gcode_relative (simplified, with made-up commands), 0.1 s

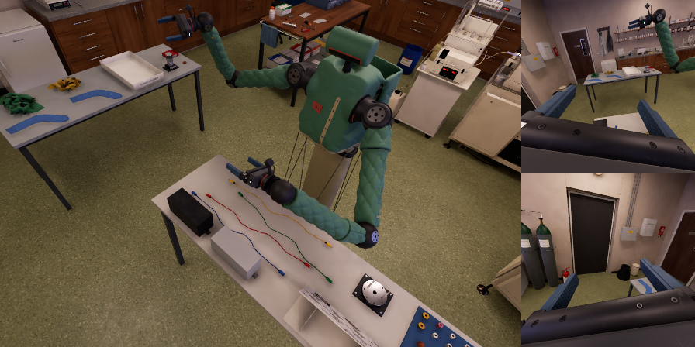R 602 -719 722, 96 -26 -7, -22 -92 33, 110. L 764 55 535, 8 -99 -8, -93 -4 -36, 110. Base. Camera 1249 609 1326, -49 -44 -75, -73 67 8

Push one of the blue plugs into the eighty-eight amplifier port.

T2 G91 G1 X6.4 Y-2.2 Z-1.2 A0.1 B-2.2 C1.8 S110.0
